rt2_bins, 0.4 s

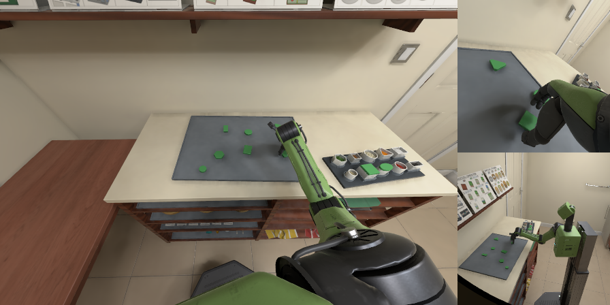R 519 -448 45, 13 3 -99, 22 -98 0, 56, tips 15 11 124, 24 82 126, 7 82 125, -10 40 66. Base. Head -18 48. Camera 125 -25 592, 64 -21 -74, -31 -95 0

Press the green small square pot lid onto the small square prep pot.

0 128 128 127 128 129 129 107 128 128 128 128 128 128 128 128 128 128 128 128 128 128 128 128 128
